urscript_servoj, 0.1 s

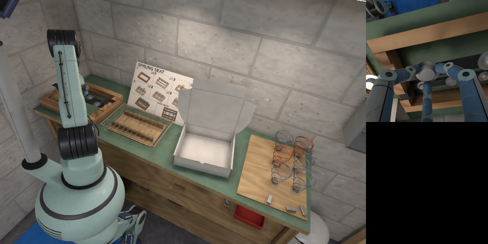R joints -48 42 83 -8 51 6, 373 434 909, 0 -1 -100, 68 74 -1, 34, tips 0 -22 147, 23 13 147, -23 14 147. Torso joints 277. Base. Camera -366 -514 1715, 69 26 -67, 41 -91 7
servoj([-0.8408, 0.7283, 1.4410, -0.1361, 0.8935, 0.0967])
rq_move(194)
set_thumb([0.000, -0.022, 0.147])
set_index([0.023, 0.013, 0.147])
set_middle([-0.023, 0.014, 0.147])
set_torso([0.277])
set_base([0.000, 0.000, 0.0000])

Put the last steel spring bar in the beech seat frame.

servoj([-0.8549, 0.7660, 1.3828, -0.1356, 0.9155, 0.1082])
rq_move(220)
set_thumb([0.000, -0.005, 0.139])
set_index([0.001, 0.000, 0.135])
set_middle([-0.001, 0.001, 0.135])
